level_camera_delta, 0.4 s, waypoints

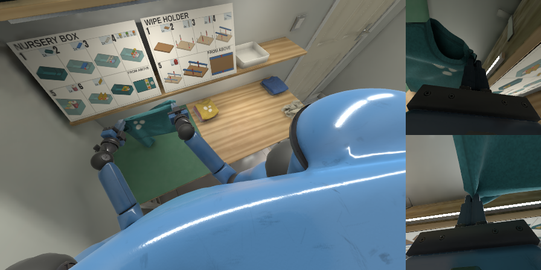R -160 569 505, -39 24 89, -91 1 -40, 4. L -417 572 395, -6 21 98, -20 -96 19, 4. Base. Camera 856, 0 87 49, 100 0 0

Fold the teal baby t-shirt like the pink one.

R511503477488500496501 L512513473488499497496 B500500500
